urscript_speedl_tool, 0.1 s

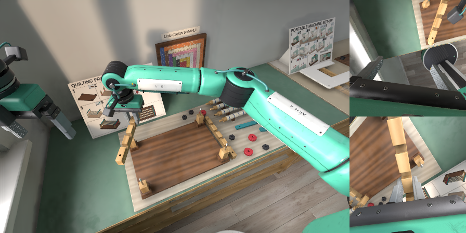R -189 484 417, 1 100 0, -100 1 10, 21. L -310 283 217, 0 100 0, 100 0 -6, 110. Base. Camera 709, -4 75 67, 100 5 0

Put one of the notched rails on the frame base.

speedl(in_tool([0.139, 0.068, 0.108, 0.01, 0.05, -1.34]), a=5) # right
rq_move(255) # right
speedl(in_tool([-0.003, -0.002, 0.000, 0.00, 0.00, 0.00]), a=5) # left
rq_move(0) # left
set_base([0.000, 0.000, 0.00])
